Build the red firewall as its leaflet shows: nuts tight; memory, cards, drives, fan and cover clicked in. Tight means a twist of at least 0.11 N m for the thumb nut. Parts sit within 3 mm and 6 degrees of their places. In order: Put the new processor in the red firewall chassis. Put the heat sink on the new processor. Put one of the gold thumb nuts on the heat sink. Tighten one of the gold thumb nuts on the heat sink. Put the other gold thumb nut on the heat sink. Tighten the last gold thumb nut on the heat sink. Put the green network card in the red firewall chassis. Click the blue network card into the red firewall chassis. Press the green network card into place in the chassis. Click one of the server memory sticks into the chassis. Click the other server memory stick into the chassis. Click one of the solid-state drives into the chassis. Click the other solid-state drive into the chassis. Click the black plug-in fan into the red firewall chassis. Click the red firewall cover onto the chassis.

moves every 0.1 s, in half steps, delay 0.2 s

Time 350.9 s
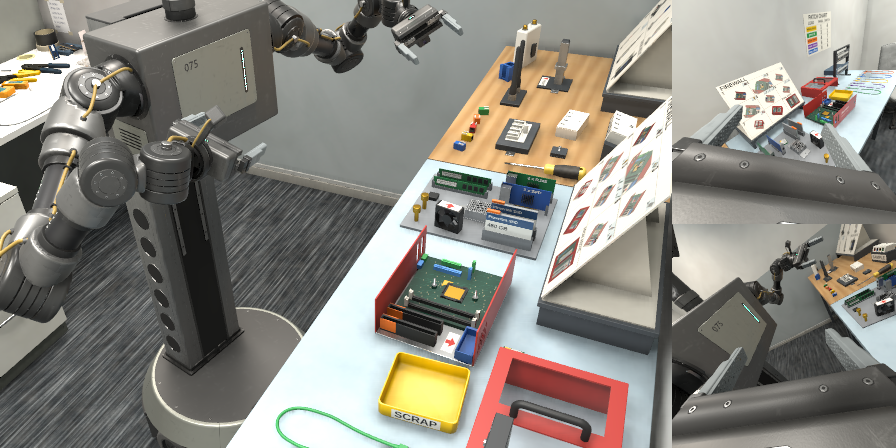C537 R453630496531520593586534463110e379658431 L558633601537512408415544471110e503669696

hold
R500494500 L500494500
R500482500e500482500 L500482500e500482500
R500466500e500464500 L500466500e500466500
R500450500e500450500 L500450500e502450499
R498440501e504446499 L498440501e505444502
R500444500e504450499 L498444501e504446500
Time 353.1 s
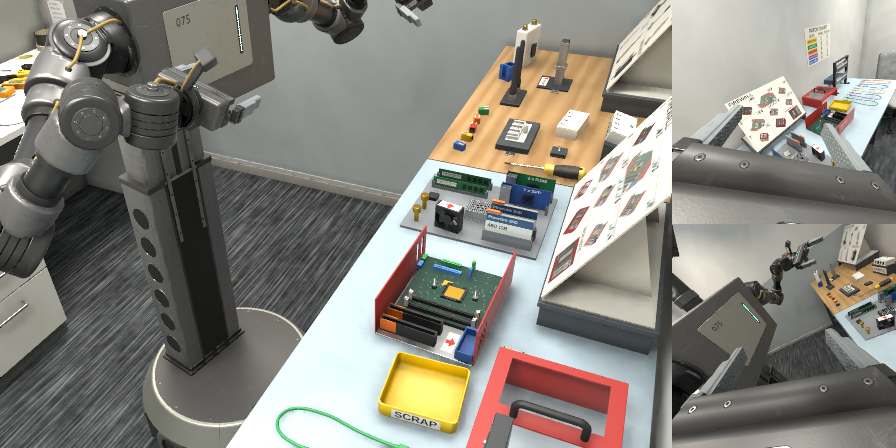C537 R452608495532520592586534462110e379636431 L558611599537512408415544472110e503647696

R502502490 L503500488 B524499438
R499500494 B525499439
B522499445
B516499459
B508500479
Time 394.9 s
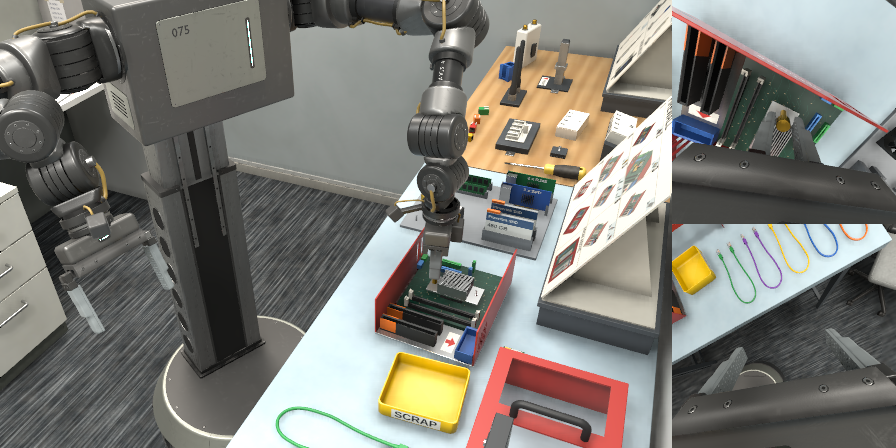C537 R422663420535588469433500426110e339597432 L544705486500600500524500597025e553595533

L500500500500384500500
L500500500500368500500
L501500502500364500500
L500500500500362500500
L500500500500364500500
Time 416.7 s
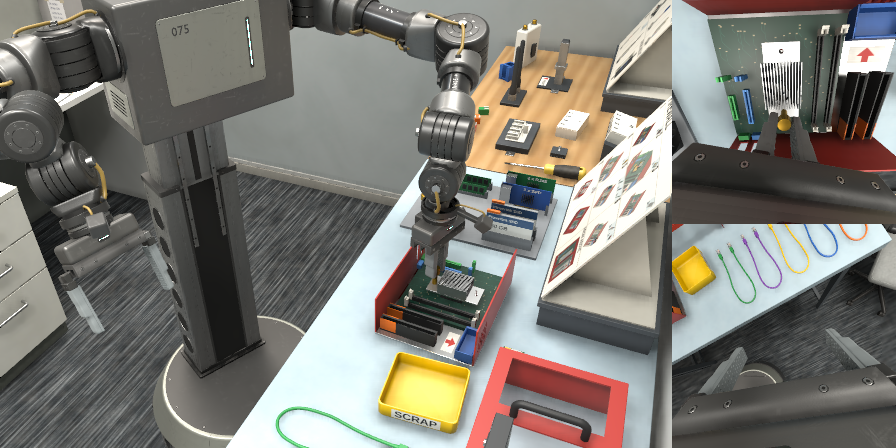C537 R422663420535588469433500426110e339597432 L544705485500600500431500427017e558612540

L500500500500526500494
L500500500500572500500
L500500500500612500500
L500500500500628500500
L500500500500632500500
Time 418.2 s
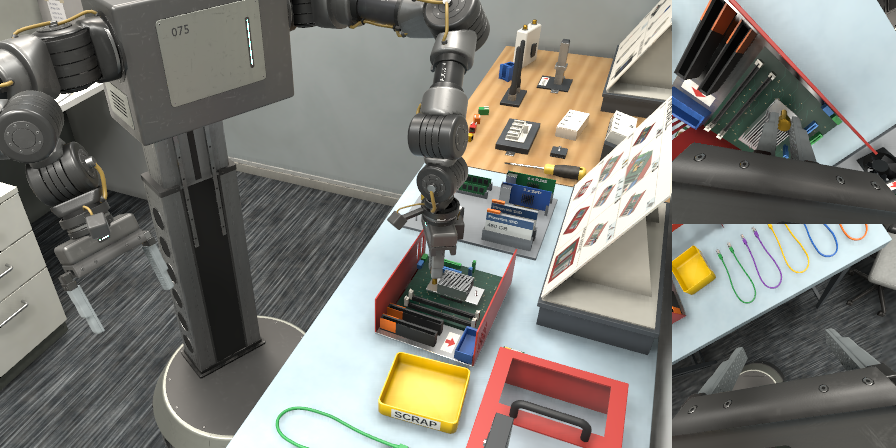C537 R422663420535588469433500426110e339597432 L544705485500600500507500600017e554597534

hold
hold
L501500502500500500510
L501500502500500500508
hold
hold
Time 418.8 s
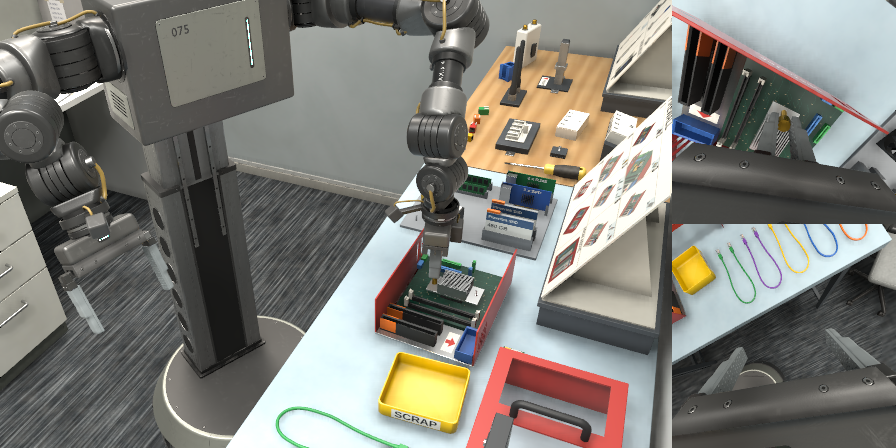C537 R422663420535588469433500426110e339597432 L544705485500600500523500597017e553595533

L500494500
L498474501500492500500
L500450507500480500500
L502434526500456500500
L505432548500434500500
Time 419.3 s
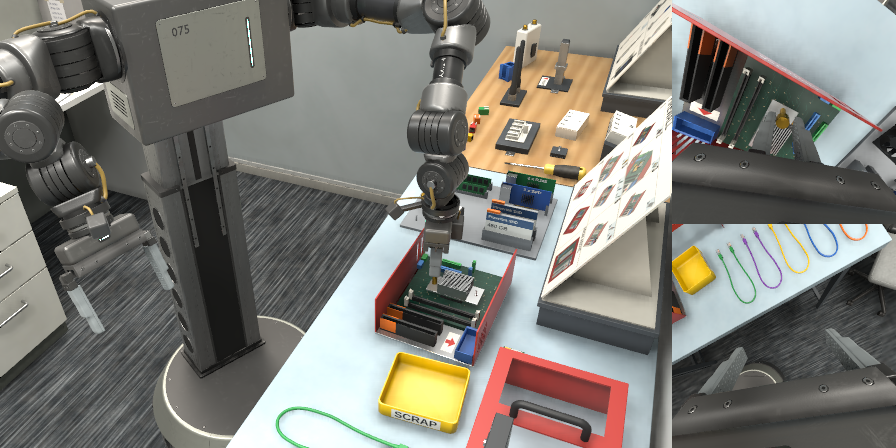C537 R422663420535588469433500426110e339597432 L544702486500600500520500598025e554594533

L504446564500422500500
L504462571500418500500
L504478571501416502500e536488560
L505486568501416502504
L502492565500416500500
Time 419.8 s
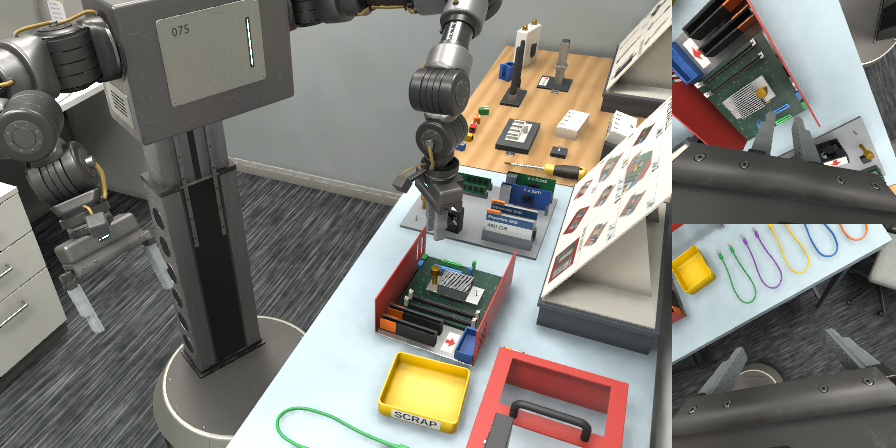C537 R422663420535588469433500426110e339597432 L545689498500600499465501594025e562586546

L503494562500418500500
L504498564500416500500
L505500561501416502500
L503504562501416502500
L503506559501418502500e517506547
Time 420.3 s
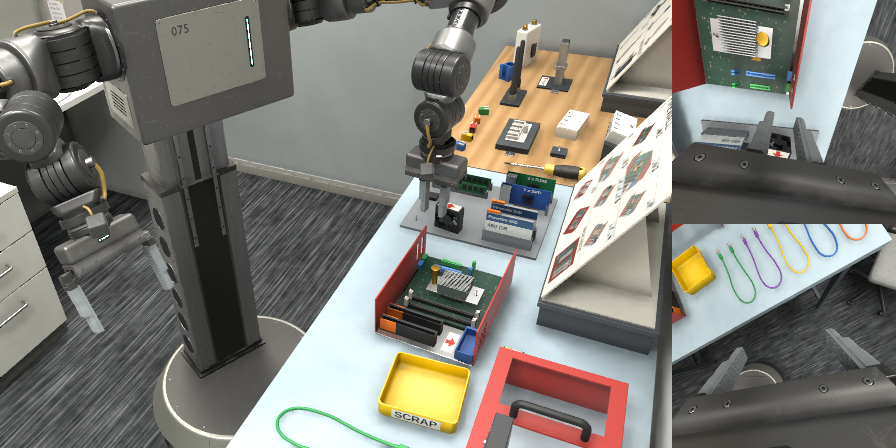C537 R422663420535588469433500426110e339596432 L546687514500600499413501549029e569587560

L503508559502416499500
L503506559502418499500
L503510562500418500500
L503512562500416500500
L504514564500416500500
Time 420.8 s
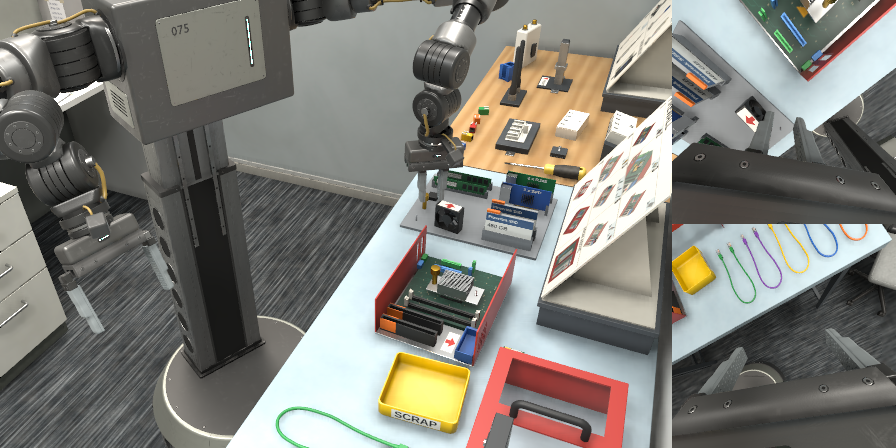C537 R422663420535588469433500426110e339596432 L546689528500600500401500483029e574589571

L504514564500416500500e509512553
L504518564500418500500
L504522566500418500500
L504528574500416500500
L504536576501418502500
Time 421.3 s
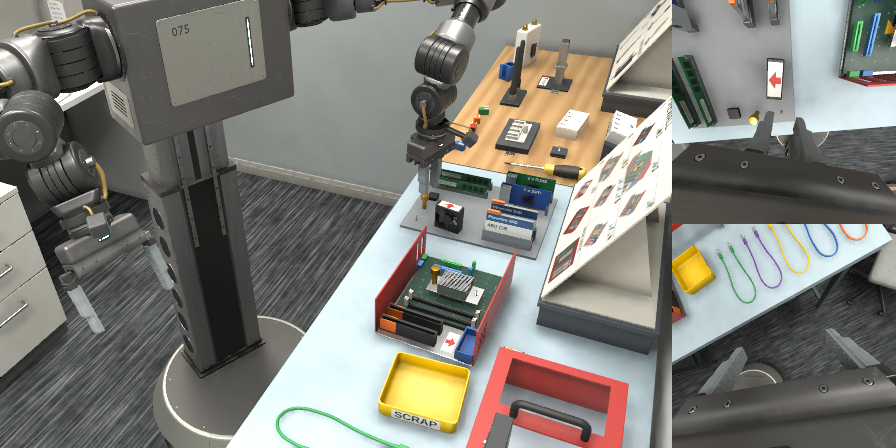C537 R422663420535588469433500426110e339597432 L547693543500600500435500424029e577593585

L504544566501430502500e502546568
L504548549500446500500e500546552
L503534528500468500500
hold
hold
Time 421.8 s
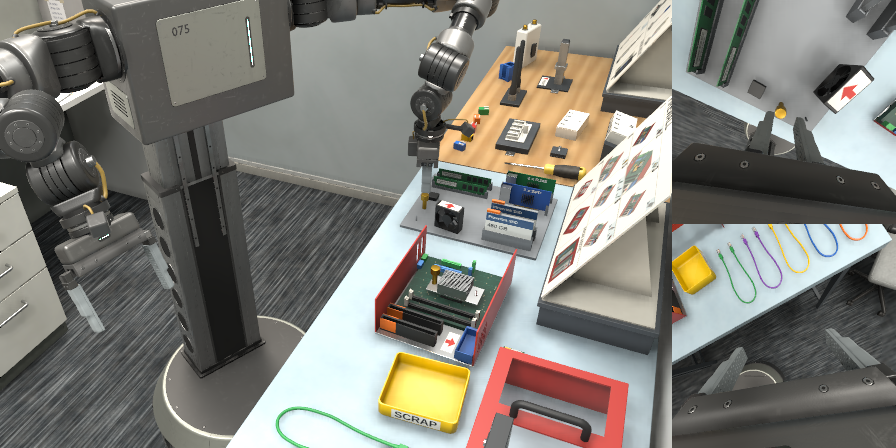C537 R422662420535588469433500426110e339597432 L548702558500600500486500401029e578602601

hold
hold
L500516500
L499530498
L500536500
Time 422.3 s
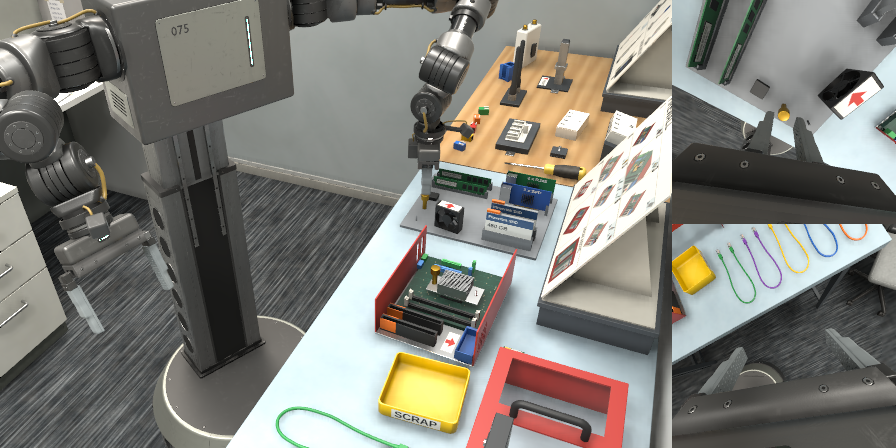C537 R422663420535588469433500426110e339596432 L548703559500600500489500401029e578603603

L500530500
L500520500
hold
hold
L500498500500500500497
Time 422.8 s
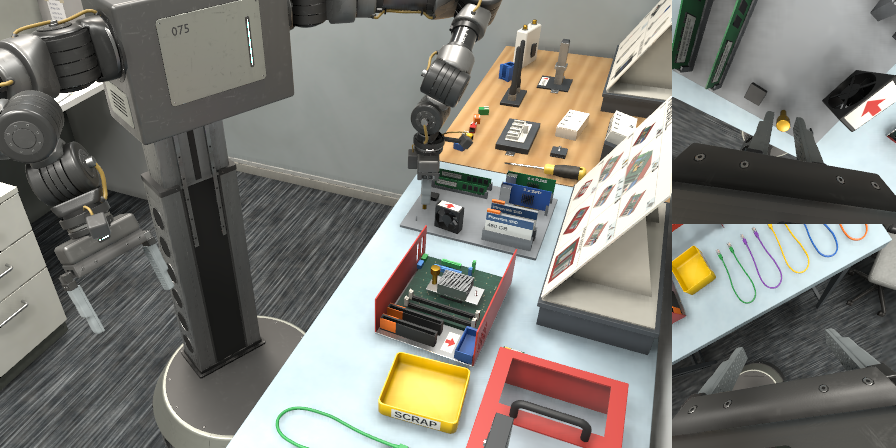C537 R422663420535588469433500426110e339596432 L548710559500600500489500401029e577607601

hold
hold
L500500500500500500497
hold
L500500500500500500497
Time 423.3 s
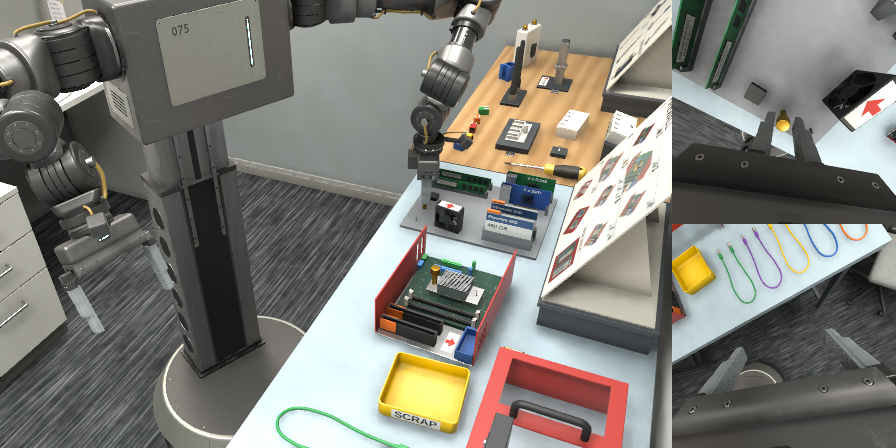C537 R422663420535588469433500426110e339596432 L548710558500600500489500401023e578607601

hold
L500500500500500500497
hold
L500500500500500500497
hold
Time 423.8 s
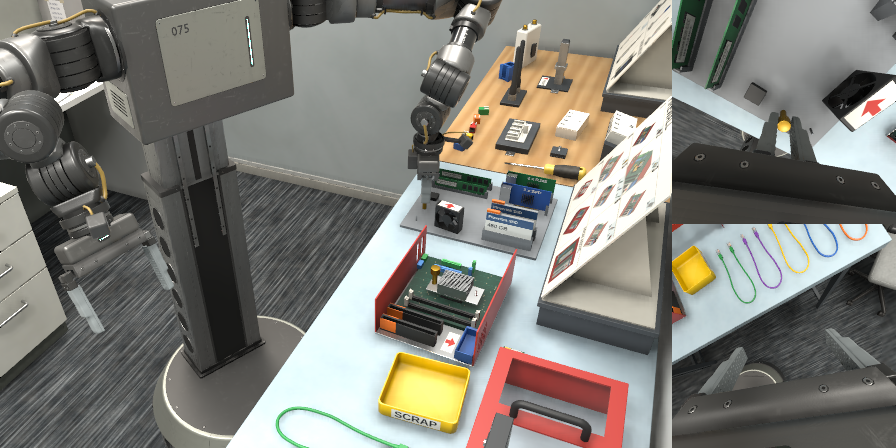C537 R422663420535588469433500426110e339596432 L548710558500600500489500401018e577607601

L500500500500500500497
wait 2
L500482500499496498500
L501462494499490498500
L504438475500474500500
L508426450500456500500
L510428426500438500497e499450441
L513438409500426500500e496450424
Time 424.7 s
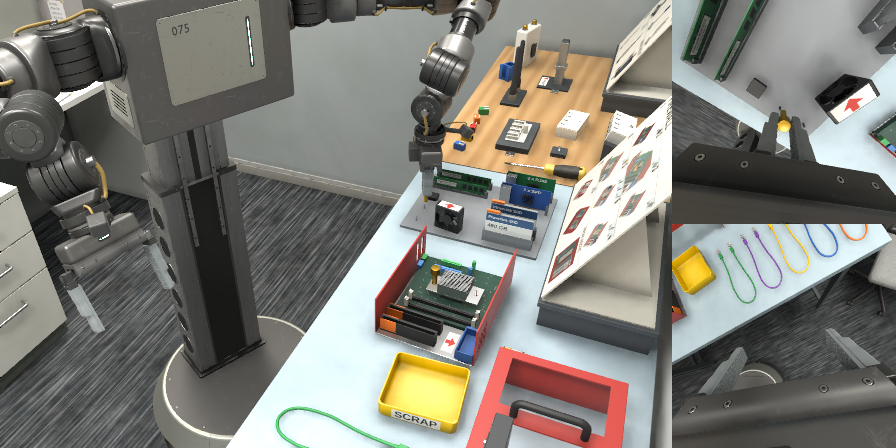C537 R422662420535588469433500426110e339596432 L549702556500600500500500400017e578604601

L516452407500420500500e494462423
L516460407500416500500
L515470412500416500500
L515474412500416500500
L514478413500416500500
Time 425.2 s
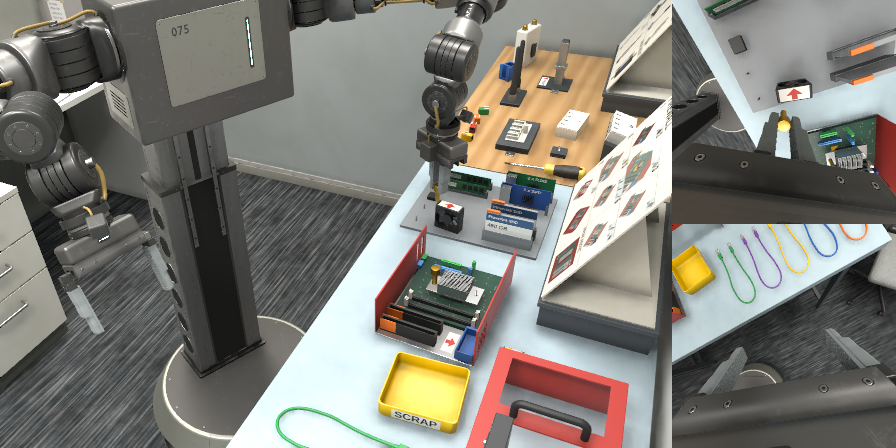C537 R422663420535588469433500426110e339597432 L552689535500600500559500419017e577594586

L514482413500416500500
L513486416500416500500e481490432
L513488416500416500500e474478427
L514488413499416498500e472482427
L514490411499418498500e470494428
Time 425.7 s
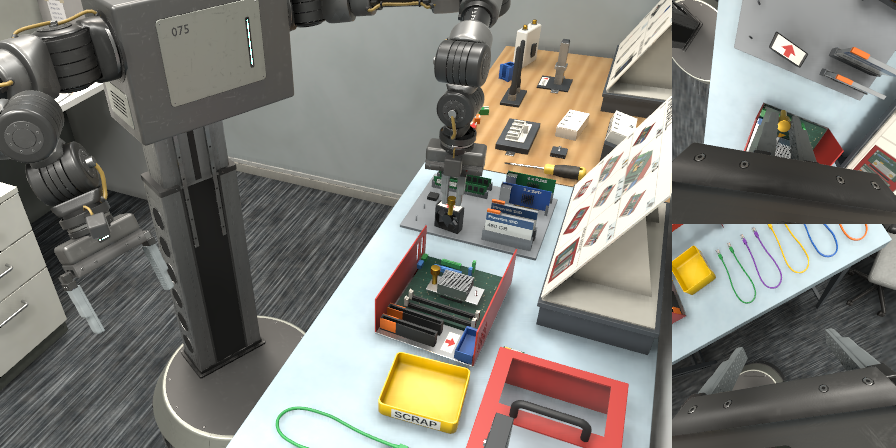C537 R422663420535588469433500426110e339597432 L556684514500600500597500476017e573592569

L515498408499418498500
L517502401500418500500
L518512398500420500500
L517524397499422498500
L514546413499434498500
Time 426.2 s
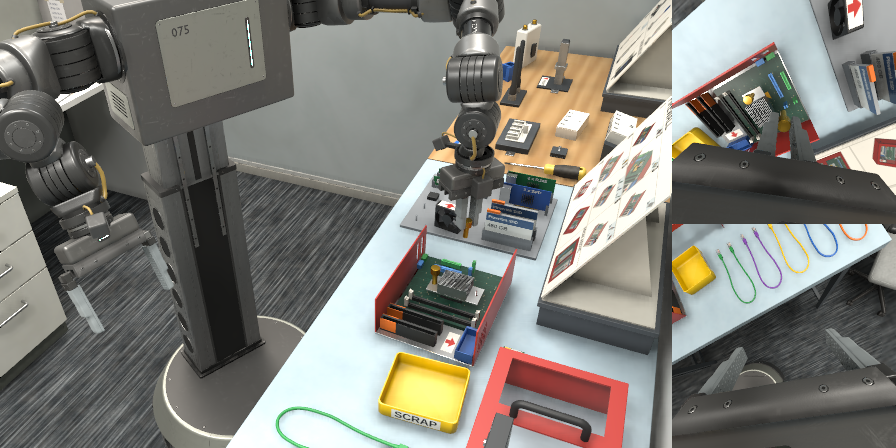C537 R422663420535588469433500426110e339597432 L559683492500600501590500543017e565592550

L511566433499448498500
L507576465499470498500
L505568486
L503542500
L501518502
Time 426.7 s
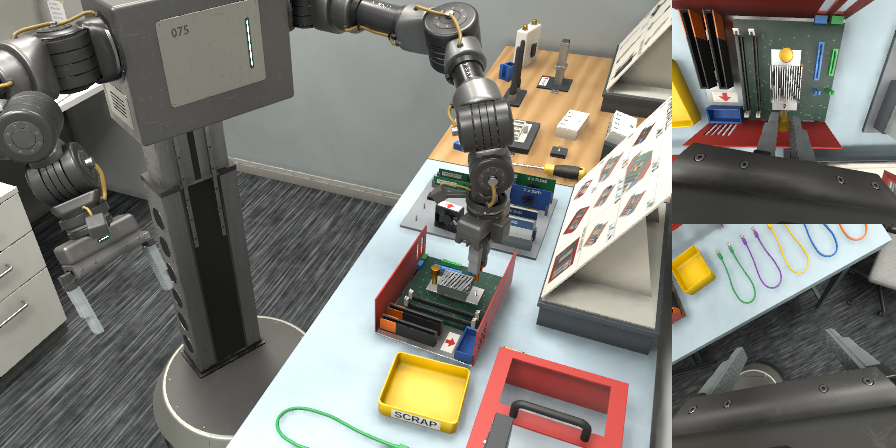C537 R422663420535588469433500426110e339597432 L562696475500600501563499577017e553604532

hold
hold
hold
L501498502498496501494
L501500502498492501500
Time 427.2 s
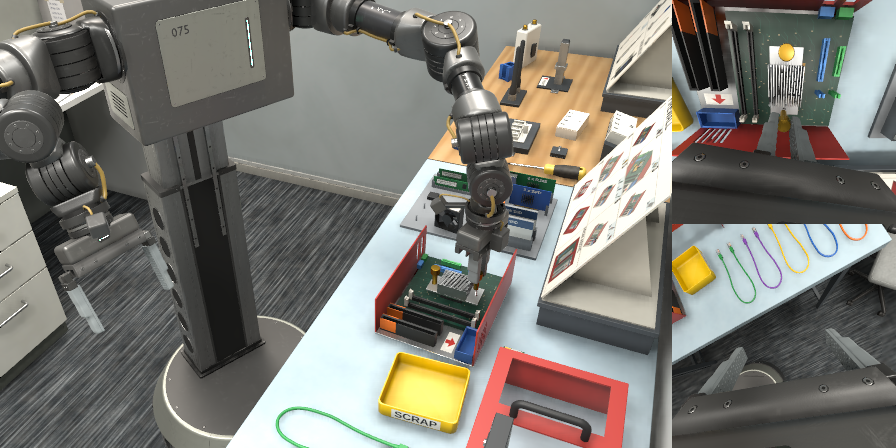C537 R422663420535588469433500426110e339597432 L562700476500600500564500577017e552608531

L501500502500482500500
L500502500500474500500e498498497
L499502498500466500500
L499502498500464500500
L500504500500468500500
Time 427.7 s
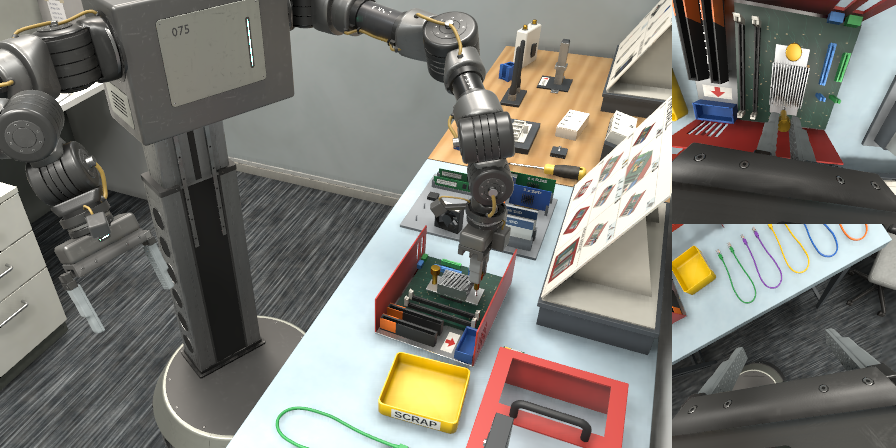C537 R422662420535588469433500426110e339597432 L562700476500600500553500585017e552609532

L500506500500474500500
L501510502
L498514501500494500500
L500516500
L500516500
